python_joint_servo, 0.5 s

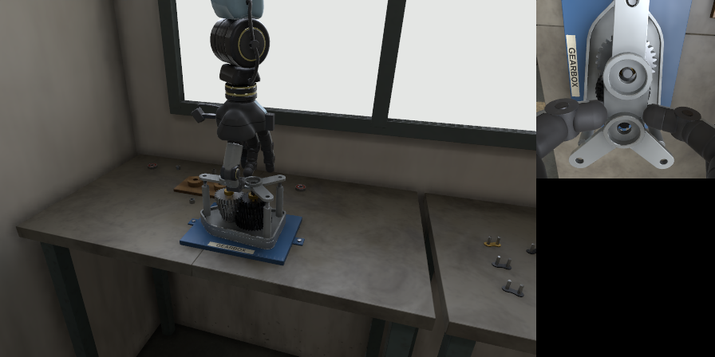R joints -30 63 -1 113 34 3 -39, 540 265 130, 2 2 -100, 82 57 3, 31, tips 0 -28 159, 30 95 176, 0 26 161, -30 95 176. Torso joints 836. Camera 147 -300 463, 57 70 -43, 78 -63 1
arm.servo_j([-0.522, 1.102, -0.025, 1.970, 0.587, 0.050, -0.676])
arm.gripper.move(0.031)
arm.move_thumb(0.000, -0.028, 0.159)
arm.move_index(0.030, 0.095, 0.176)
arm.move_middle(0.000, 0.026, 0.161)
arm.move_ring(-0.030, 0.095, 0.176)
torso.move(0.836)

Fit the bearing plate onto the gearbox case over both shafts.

arm.servo_j([-0.515, 1.137, -0.014, 1.948, 0.583, 0.033, -0.675])
arm.gripper.move(0.017)
arm.move_thumb(0.000, -0.014, 0.151)
arm.move_middle(0.000, 0.004, 0.149)
